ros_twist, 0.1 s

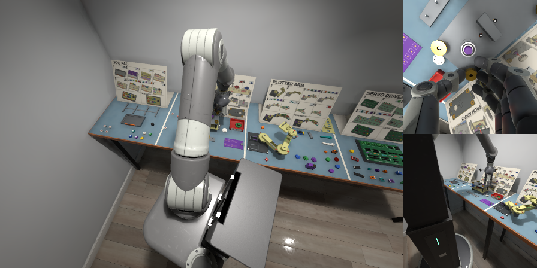R 171 -578 116, 3 -2 -100, 83 -55 4, 20, tips 0 -20 175, 30 16 177, 0 23 179, -30 16 177. Base. Head -64 56. Camera -29 92 873, 25 -50 -83, -90 -44 0

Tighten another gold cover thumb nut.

twist: {linear: {x: -0.004, y: 0.008, z: 0.001}, angular: {x: 0.00, y: 0.00, z: -1.31}}
gripper: {position: 0.005}
thumb: {thumb_x: 0.000, thumb_y: 0.000, thumb_z: 0.000}
index: {index_x: 0.000, index_y: 0.000, index_z: 0.000}
middle: {middle_x: 0.000, middle_y: 0.000, middle_z: 0.000}
ring: {ring_x: 0.000, ring_y: 0.000, ring_z: 0.000}
cmd_vel: {linear: {x: 0.000, y: 0.000}, angular: {z: 0.00}}
head: {pan: 0.00, tilt: 0.00}
